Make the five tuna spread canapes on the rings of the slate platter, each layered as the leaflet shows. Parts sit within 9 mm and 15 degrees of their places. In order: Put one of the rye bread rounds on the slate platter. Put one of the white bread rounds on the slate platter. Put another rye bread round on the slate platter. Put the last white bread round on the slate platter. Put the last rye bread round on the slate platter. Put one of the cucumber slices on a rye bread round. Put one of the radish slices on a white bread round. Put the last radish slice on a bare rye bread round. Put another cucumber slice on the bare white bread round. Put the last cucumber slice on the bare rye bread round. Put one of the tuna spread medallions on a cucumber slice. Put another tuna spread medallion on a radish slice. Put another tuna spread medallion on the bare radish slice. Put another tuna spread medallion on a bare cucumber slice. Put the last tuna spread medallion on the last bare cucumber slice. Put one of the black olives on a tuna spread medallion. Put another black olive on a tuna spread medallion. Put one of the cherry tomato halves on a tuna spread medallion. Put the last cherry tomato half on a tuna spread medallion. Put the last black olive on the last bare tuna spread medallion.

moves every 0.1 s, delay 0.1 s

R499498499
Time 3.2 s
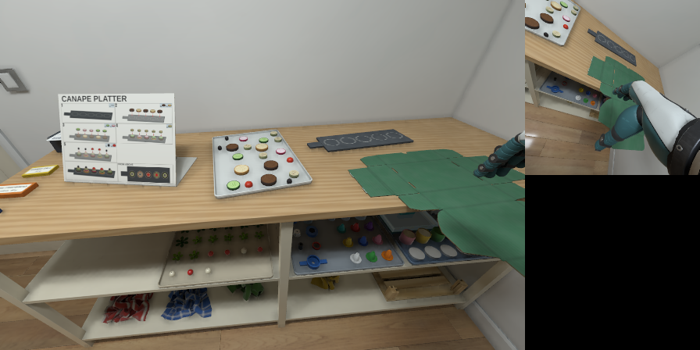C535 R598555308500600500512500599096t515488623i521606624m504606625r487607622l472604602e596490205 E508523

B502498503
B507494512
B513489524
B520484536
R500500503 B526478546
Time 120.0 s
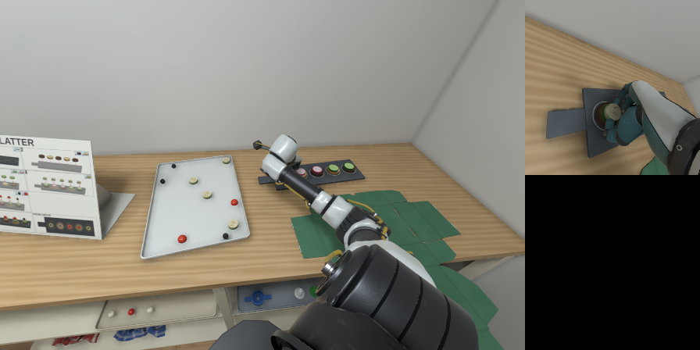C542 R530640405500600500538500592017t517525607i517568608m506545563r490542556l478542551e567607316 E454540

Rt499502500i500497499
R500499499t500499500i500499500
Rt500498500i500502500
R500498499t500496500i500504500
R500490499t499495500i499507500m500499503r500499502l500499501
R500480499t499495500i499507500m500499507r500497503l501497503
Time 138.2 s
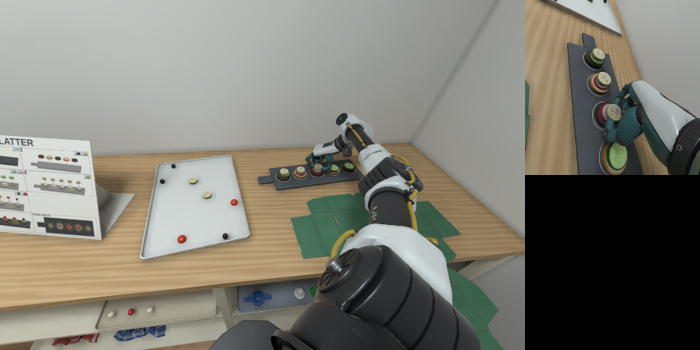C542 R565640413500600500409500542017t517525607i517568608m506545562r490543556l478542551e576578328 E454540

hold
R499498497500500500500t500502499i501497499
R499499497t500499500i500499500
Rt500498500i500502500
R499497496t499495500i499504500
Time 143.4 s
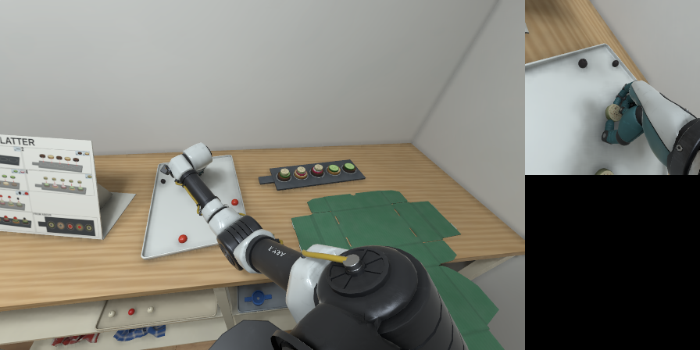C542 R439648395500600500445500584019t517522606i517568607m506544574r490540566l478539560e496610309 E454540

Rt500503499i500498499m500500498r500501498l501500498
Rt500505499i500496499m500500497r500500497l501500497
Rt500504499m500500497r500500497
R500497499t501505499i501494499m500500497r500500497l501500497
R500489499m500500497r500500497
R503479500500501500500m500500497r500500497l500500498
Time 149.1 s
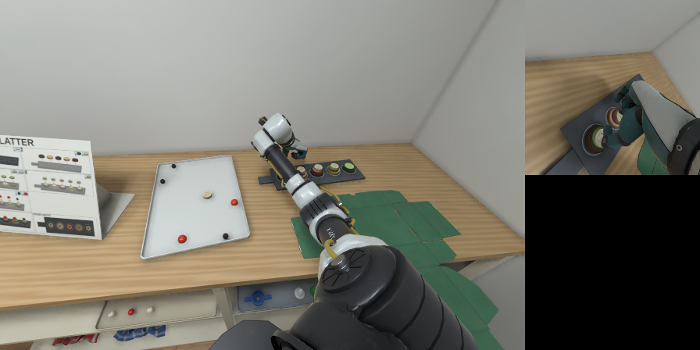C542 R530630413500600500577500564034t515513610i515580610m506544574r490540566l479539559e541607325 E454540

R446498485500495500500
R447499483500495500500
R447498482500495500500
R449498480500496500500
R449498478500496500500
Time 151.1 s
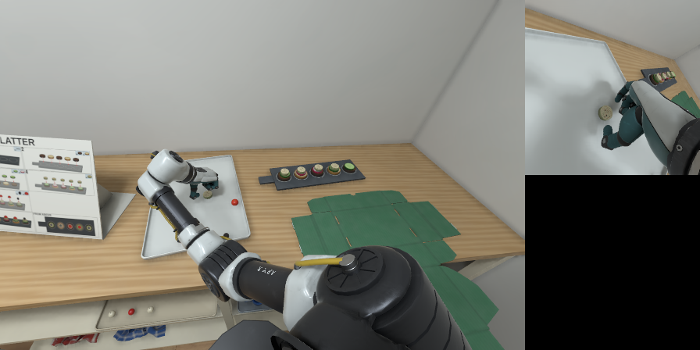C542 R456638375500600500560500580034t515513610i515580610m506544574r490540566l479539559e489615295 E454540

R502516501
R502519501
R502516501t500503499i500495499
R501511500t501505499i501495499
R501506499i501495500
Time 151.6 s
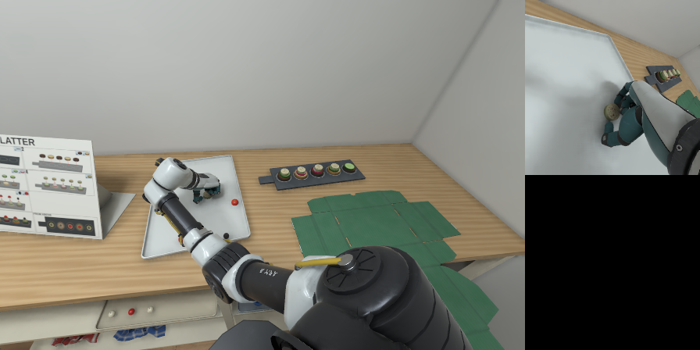C542 R457647376500600500560500580024t516519607i517572608m506544574r490540566l479539559e491617295 E454540

Ri501495500
Rt500502500i500496501
Ri500496500
Rt500499500i500499500
Rt500501499i501498499m500500497r500500498l500500498
Rt500503499i501496499r500500497l501500497
Rm500500497
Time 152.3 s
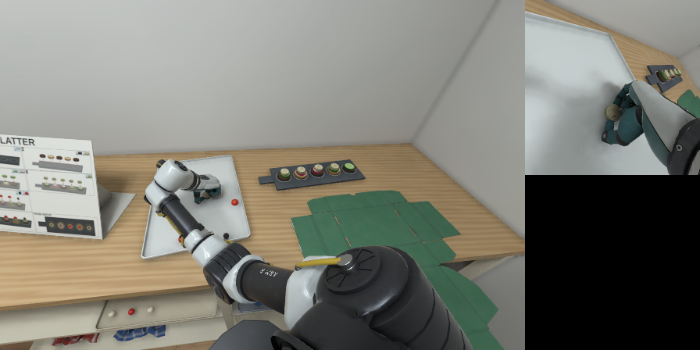C542 R457648377500600500560500580019t517522606i518568607m506544573r490540565l478539558e491617295 E454540

R500497498t500505499i500494499m500500497r500500497l501501497
R500490498m500500497r500500497
R502480500i501493498m500500497l500500498
R510468507500501500500m500500497r500500497l500500498
R521463513
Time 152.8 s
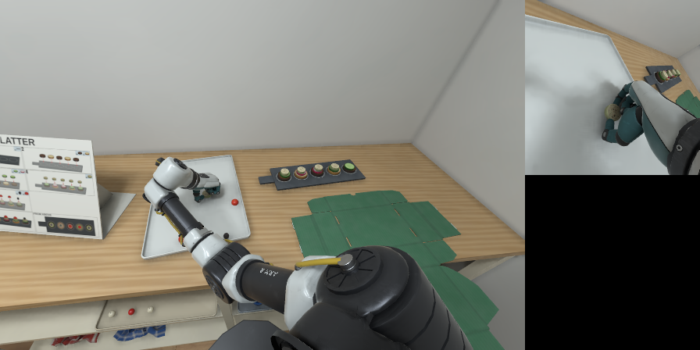C542 R457644376500600500560500580017t517524607i517567608m506544569r490540561l479540555e491616295 E454540

R532466520500503500500m500500497r500501497l500501498
R539475524500504500500
R545484526500504499500m500500497l500501498
R546490526500503499500m500501498r499501499
R547495525500504500500
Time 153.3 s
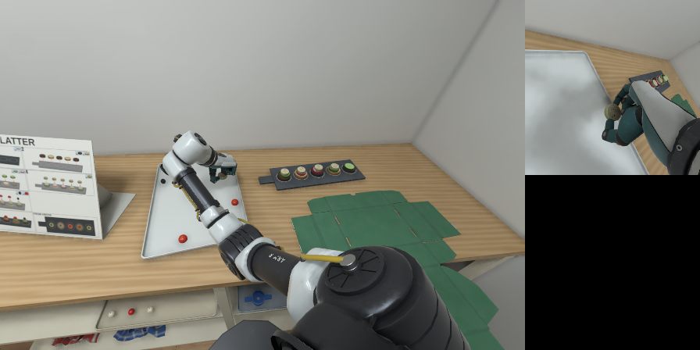C542 R476630389500600500564500577017t517524607i517567608m506544564r490541557l478541552e502614310 E454540

R548497524500504500500
R550498522501504500500m500501499r500501499l500501500
R550497521501504500500
R550498520500504500500
R550498519500504500500
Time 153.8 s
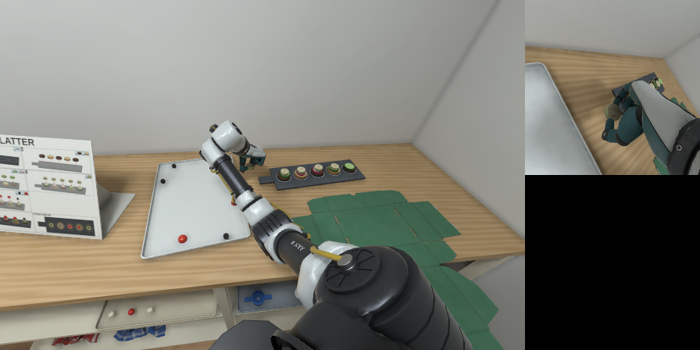C542 R499630401500600500569500572017t517524607i517567608m506545563r490542556l478542551e518613318 E454540

R551498517500504499500
R552497516501504500500
R552497514501504500500
R552497513500504500500
R553498512500504500500
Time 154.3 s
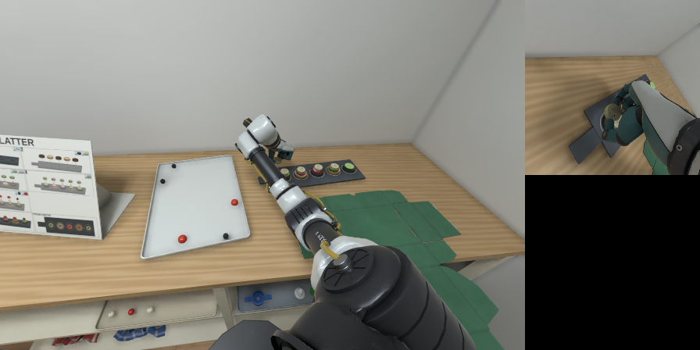C542 R525630411500600500574500567017t517524607i517567608m506546562r490542556l478542551e539608324 E454540

R554498510500504500500
R553497508501504500500
R553497507501504499500
R554498506500504499500
R553498505500504500500
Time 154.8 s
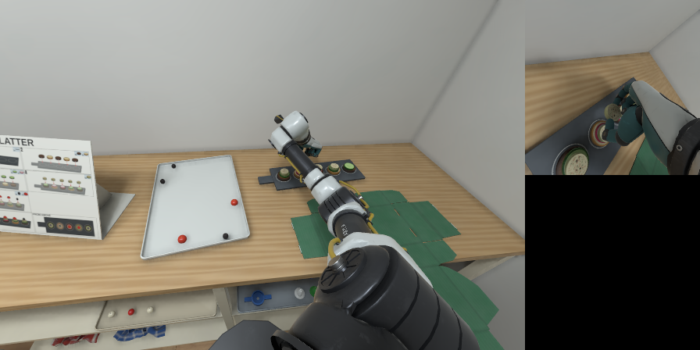C542 R553630417500600500579500562017t517524607i517567608m506546562r490542556l478542551e559599326 E454540

R554497503501504500500
R554497501501504500500
R555497500500504500500
R554499499500504500500
R551505497501503500500
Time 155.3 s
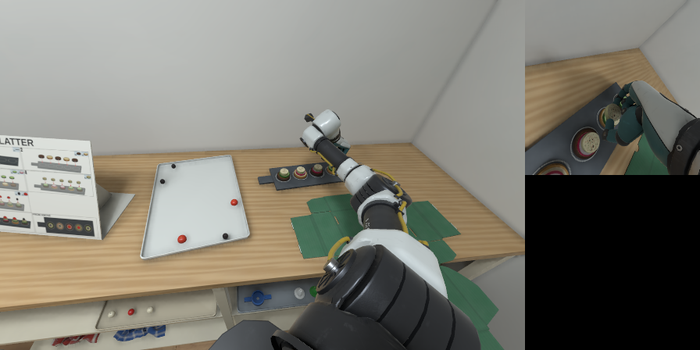C542 R584630421500600499583501555017t517524607i517567608m506546562r490542556l478542551e576585325 E454540

R546511496501503499500
R533515496
R517518496500501500500
R506516496
R500511497
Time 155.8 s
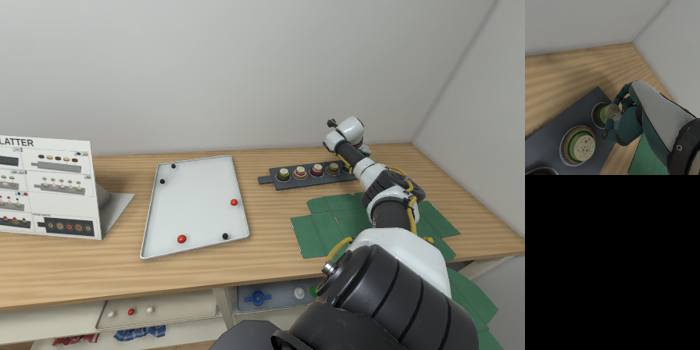C542 R602638420499600500585501552017t517524607i517567608m506546562r490542556l478542551e576586324 E454540

R498505497
hold
hold
hold
hold
R499498496
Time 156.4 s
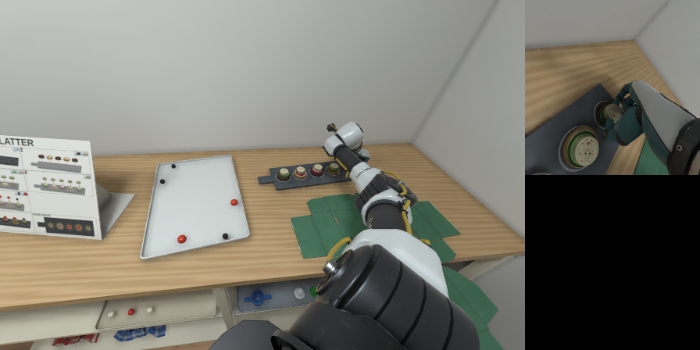C542 R602640420500600500585500552017t517524607i517567608m506546562r490542556l478542551e575587324 E454540

hold
hold
hold
Rt500502499i500496499
Rt500501500i500499500
Rt500498500i500502500
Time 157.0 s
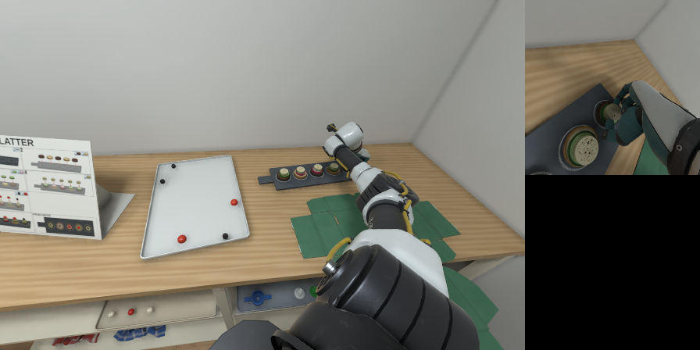C542 R602640420500600500585500552018t517524607i517568608m506546562r490542556l478542551e576587324 E454540

R499497496t499495500i500504500
R499490496t498493500i499507500m500499503r500499502l500499501
R496481497500501500500t499495500i499507500m500498507r500497503l501498505
R482477496500505500500t500499500i499503500m500498507r500499506l500499503
R466479494500509500500m500499507r500499504l501499505
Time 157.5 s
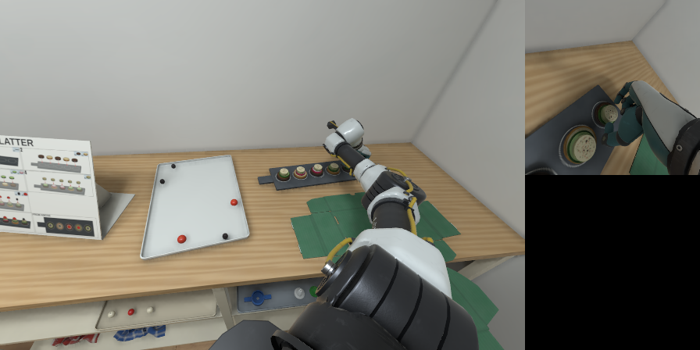C542 R600636420500600500586500551027t516517607i516575608m506544567r490540559l478540554e578584324 E454540

R454486494500512500500m500500505r500500503l501499504
R449493494500513500500r500500502
R447498494500513500500m500500502r500500502l500499502
R451498495500512500500r500500502
R461500495499510500500m500500501r500500502l500500501
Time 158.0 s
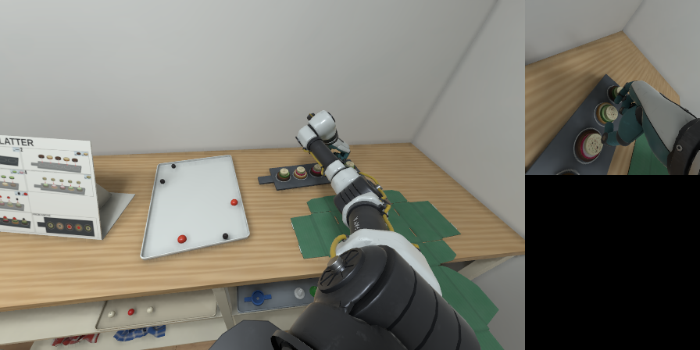C542 R574632417500600501596500529025t516519607i516575608m506543574r490540564l478539559e560594328 E454540

R474501496499507500500r500500502
R487500497
hold
hold
hold
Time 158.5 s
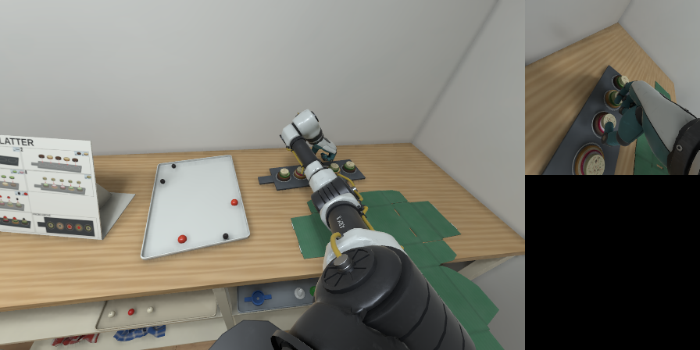C542 R567632417500600500597500523025t516519607i516575608m506543574r490540566l478539559e552596330 E454540

hold
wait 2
R501499499
hold
R500498498
hold
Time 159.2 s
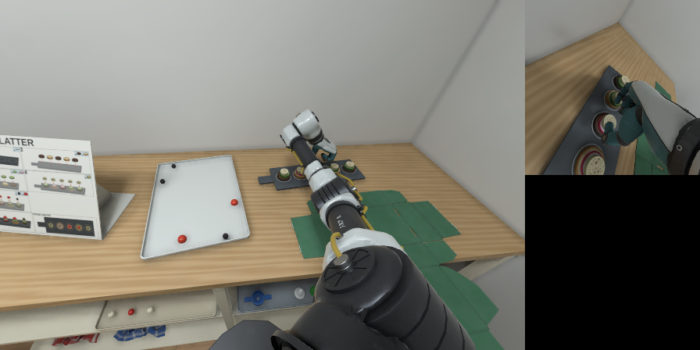C542 R568633417500600500597500523025t516519607i516575608m506543574r490540566l478539559e552596330 E454540

hold
B502501503
B508506513
B516512528
B524519543
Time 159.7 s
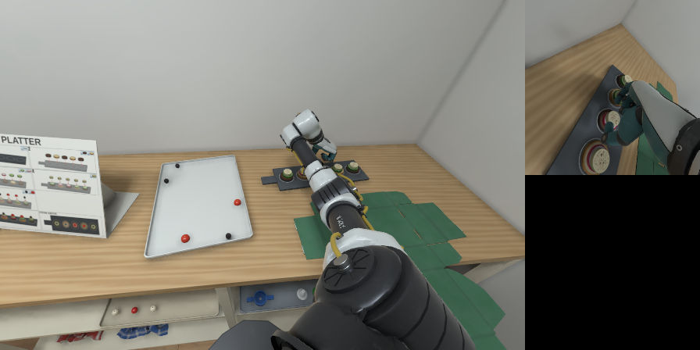C542 R567633417499600500597501523025t516519607i516575608m506543574r490540566l478539559e552596330 E454540

B530525554
B535529563
B538532571
B539534574
B540534573
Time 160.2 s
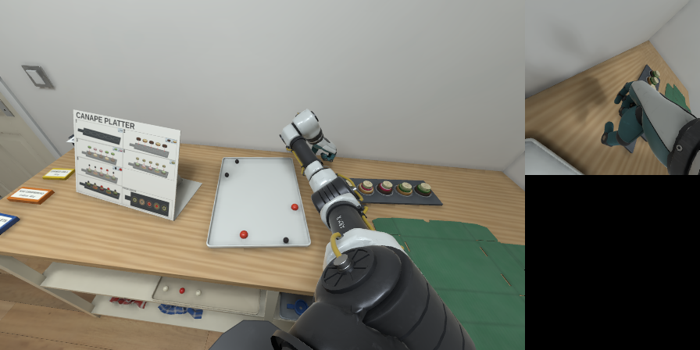C542 R567633416500600500597500523025t516519607i516575608m506543574r490540566l478539559e552596329 E454540

B538532569
B534529563
R502498497 B529524553
B523518541
B515512527
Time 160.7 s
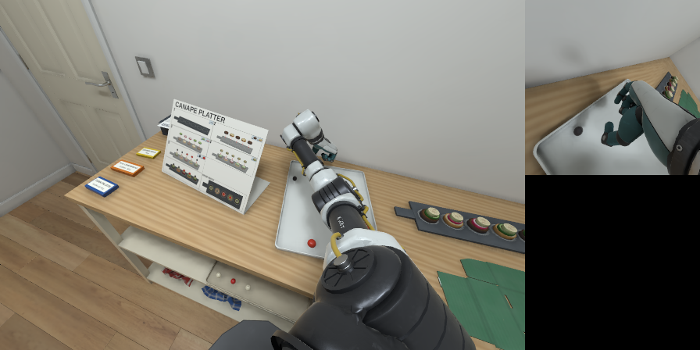C542 R569632417500600500597500523025t516519607i516575608m506543574r490540566l478539559e557596329 E454540

B506505512
hold
hold
hold
hold
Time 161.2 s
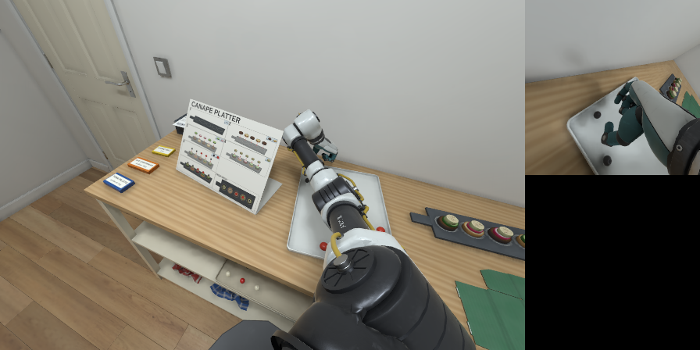C542 R568633417500600500597500523025t516519607i516575608m506543574r490540566l478539559e551596330 E454540

hold
hold
hold
hold
R501505500t501505500i501495500
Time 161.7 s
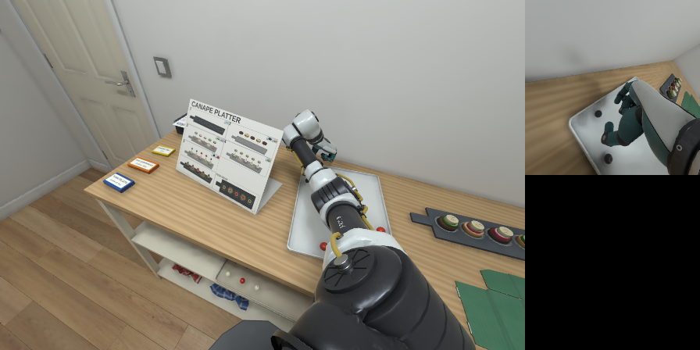C542 R568633417500600500597500523025t516519607i516575608m506543574r490540566l478539559e552596330 E454540

R501513502
R500522502i501495500
R500525501i500497500
R500523499
R500517498t499498499
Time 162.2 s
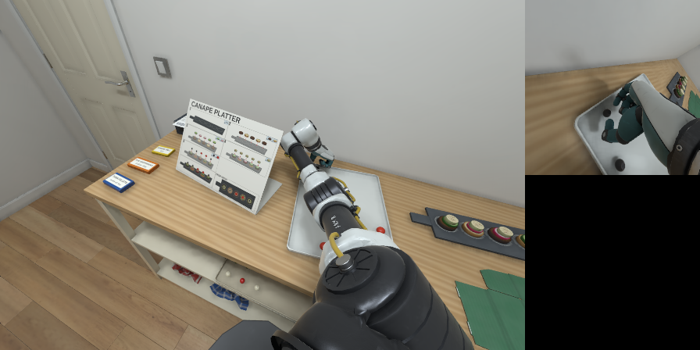C542 R568644418500600499597500523017t517524607i517568608m506543574r490540566l478539559e547597330 E454540

R500511497t500501499i501497499m500500499r500501499l500500499
R500507497t500502500i500500499m499500500r500501500l501500500
Rt500502500i500498499m500500499
R500500498t500502500i499502501m500500501r500500501l500500501
Rt500501500
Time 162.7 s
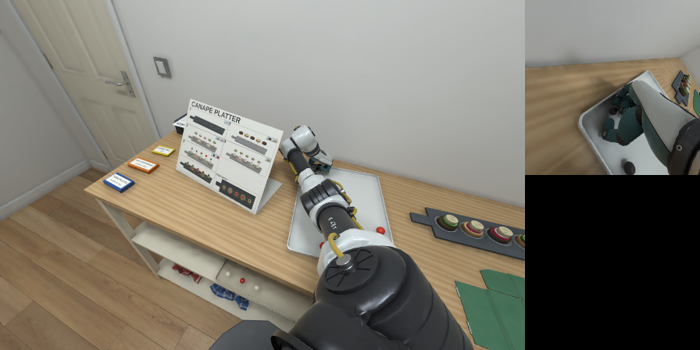C542 R568648419500600500597500523015t517525606i517567607m506543574r490541566l479539559e545598331 E454540

hold
Rt500505500i500497501
R500499498i500496501
hold
Ri500496501
Rt500502501i500496501
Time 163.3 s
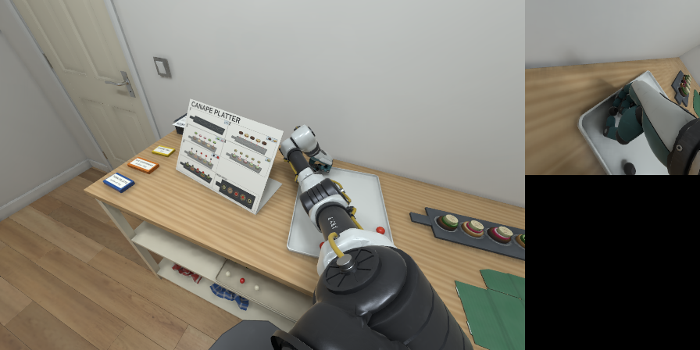C542 R568648419500600500597500523008t517530606i518564607m506543574r490540566l478539560e545598331 E454540

Ri500496500
Rt501499500i500499500
Rt501500499i501498499m500500499r500500499l501500499
Rt501503498i501496498m500500497r500500497l501500497
Rt500504498
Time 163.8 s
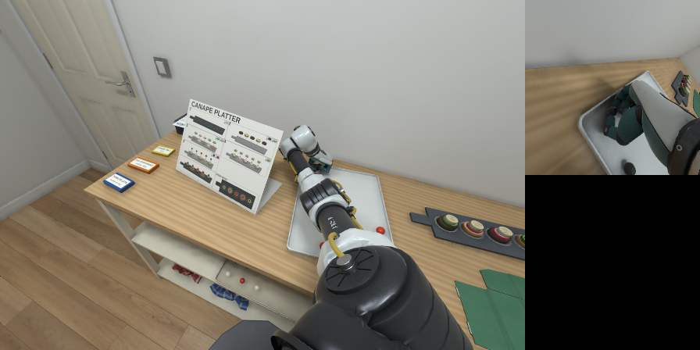C542 R568648419500600500597500523007t518531606i518561607m506543574r490540566l479539559e545598331 E454540

R500498497t500505498i500495499m500500497r500500497l501500497
R500492497m500500497r500500497l501500497
R500483497m500500497
R500472498t500503499i501497498m500500497r500500497l500500498
R500466498t500501500i500498499m500500497l500501498
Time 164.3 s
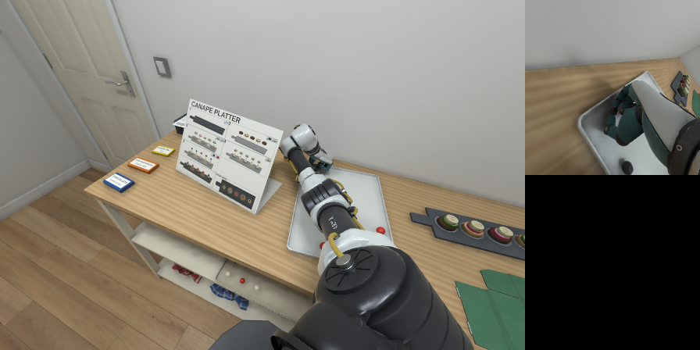C542 R568644418500600500597500523004t518533606i518560608m506543569r490540561l479539555e548597330 E454540

R500469498r500501498
R500476498m500501499l500501500
R500487497r499501500
hold
R500498498
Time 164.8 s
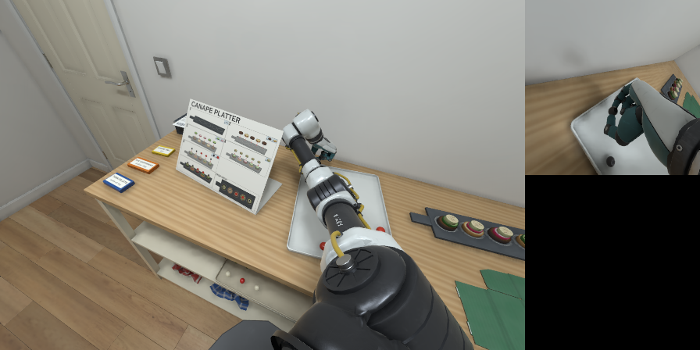C542 R568633418500600500597500523005t518532606i518561608m506544566r490541559l479541554e550595331 E454540

hold
hold
hold
Rm500500501r500500501l500500501 B497498493
B493495479
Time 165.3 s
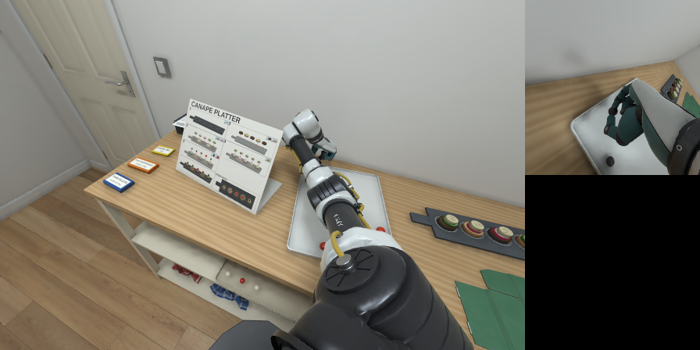C542 R568633418500600500597500523005t518532606i518561608m506544567r490541559l479541554e551595331 E454540

B487491465
B482488452
B478486441
R501497497 B475484432
B472482428
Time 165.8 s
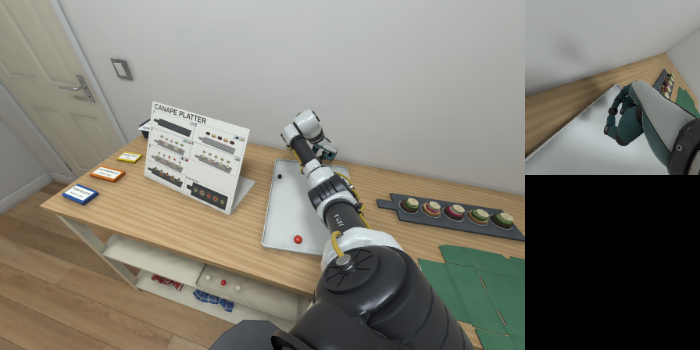C542 R569633418500600500597500523006t518532606i518561608m506544567r490541560l478541555e555595329 E454540

B472482427
B473483428
B475485433
B477486440
B482488452
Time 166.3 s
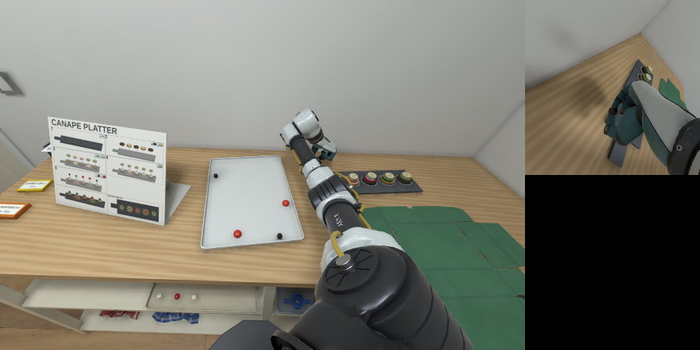C542 R567633418500600500597500523006t518532606i518561608m506544567r490541560l478541555e552595330 E454540

B487491465
B493495479
hold
hold
hold
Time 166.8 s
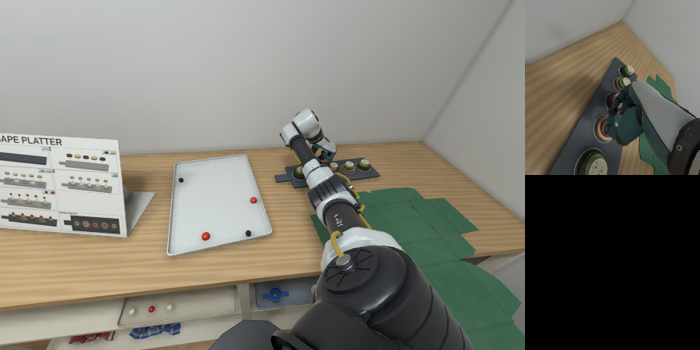C542 R567633419500600500597500523006t518532606i518561608m506544567r490541560l478541555e548595332 E454540

hold
hold
hold
hold
hold
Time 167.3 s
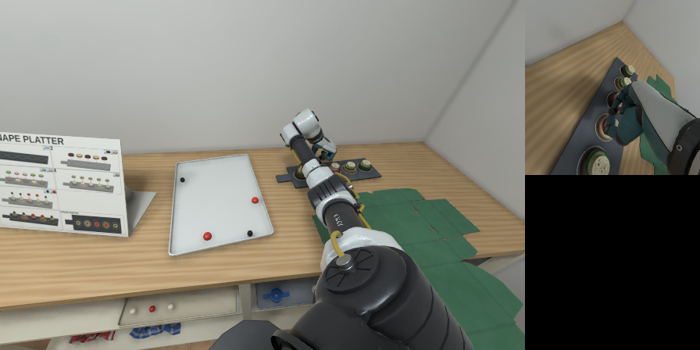C542 R568633419500600500597500523006t518532606i518561608m506544567r490541560l478541555e549595331 E454540

R499491498
R498485497500499500500
R492487493500494500500
R485494488500489500500
R480498486500485500500
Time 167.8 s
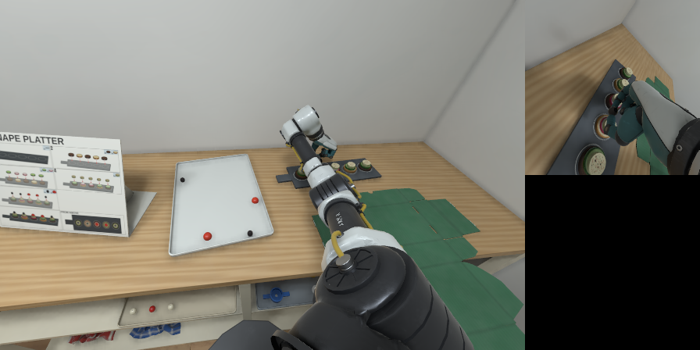C542 R567629418500600500596500526006t518532606i518561608m506544567r490541560l478541555e552595331 E454540

R478498485500483500500t499501499i501496498
R476499484500483501500t499502499i501495498m500500499r500501499l501500499
R476499485500483501500m500500498r500501498l501500498
R477502486500484501500t500503499i501495498m500500497r500501497
R479506487500485500500t500504498i501495497l500501498
